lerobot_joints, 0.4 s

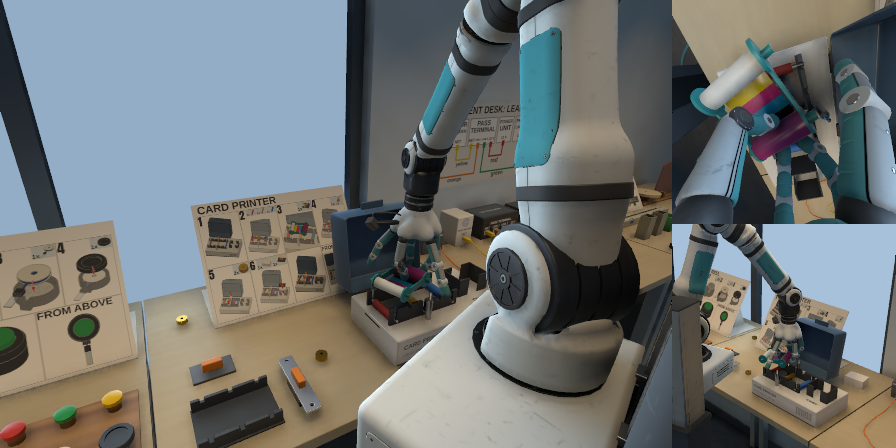R joints 35 9 133 2 38 52, 370 -213 162, 1 1 -100, 3 -100 -1, 31, tips 0 -23 146, 89 -29 145, 14 19 146, -13 19 146, -100 -33 140. Torso joints 676. Base. Camera -18 434 567, 64 -67 -37, -72 -69 1
{"j1.pos": 35.2, "j2.pos": 8.8, "j3.pos": 132.6, "j4.pos": 1.8, "j5.pos": 38.4, "j6.pos": 51.7, "grip.pos": 19, "thumb_x.pos": 0.0, "thumb_y.pos": -23.2, "thumb_z.pos": 146.2, "index_x.pos": 88.8, "index_y.pos": -28.7, "index_z.pos": 145.4, "middle_x.pos": 13.5, "middle_y.pos": 19.0, "middle_z.pos": 145.9, "ring_x.pos": -13.5, "ring_y.pos": 19.1, "ring_z.pos": 145.8, "little_x.pos": -99.8, "little_y.pos": -32.7, "little_z.pos": 140.0, "t1.pos": 675.7, "forward.pos": 0.0, "left.pos": 0.0, "turn_left.pos": 0.0}

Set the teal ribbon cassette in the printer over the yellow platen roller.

{"j1.pos": 41.4, "j2.pos": 14.5, "j3.pos": 129.5, "j4.pos": 0.0, "j5.pos": 36.1, "j6.pos": 66.6, "grip.pos": 10, "thumb_x.pos": 0.0, "thumb_y.pos": -8.2, "thumb_z.pos": 138.4, "index_x.pos": 88.7, "index_y.pos": -28.6, "index_z.pos": 145.5, "middle_x.pos": 9.2, "middle_y.pos": 7.4, "middle_z.pos": 140.1, "ring_x.pos": -9.5, "ring_y.pos": 7.1, "ring_z.pos": 139.8, "little_x.pos": -99.7, "little_y.pos": -32.6, "little_z.pos": 140.5, "t1.pos": 675.8, "forward.pos": 0.0, "left.pos": 0.0, "turn_left.pos": 0.0}
